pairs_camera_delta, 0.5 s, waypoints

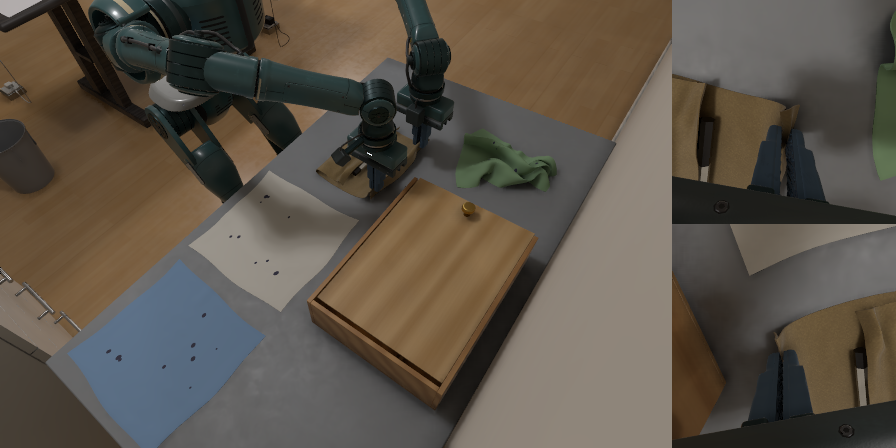R 84 -84 925, 7 59 80, -76 -49 42, 2. L 189 -188 995, 7 58 81, 77 49 -42, 7. Base. Camera 739, -6 -59 -80

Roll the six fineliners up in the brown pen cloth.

R: position x=-11 y=-16 z=-5 rotation rx=+0.0 ry=+0.0 rz=+0.0 grip=-2 | L: position x=-11 y=-16 z=-8 grip=+1 | base forward=+0 left=+0 turn_left=+0.0
